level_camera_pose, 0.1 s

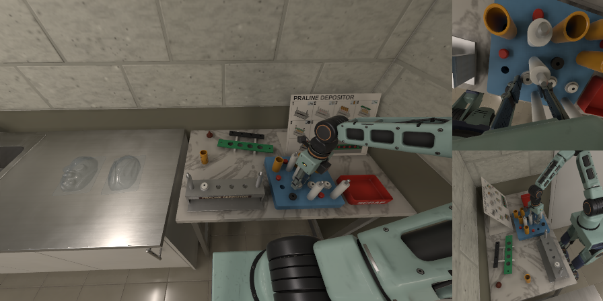R 296 580 359, 0 100 1, 85 0 53, 34. Base. Camera 647, 0 74 68, 100 0 0
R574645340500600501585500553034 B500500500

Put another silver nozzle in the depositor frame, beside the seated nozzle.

R574635340500600501585500553027
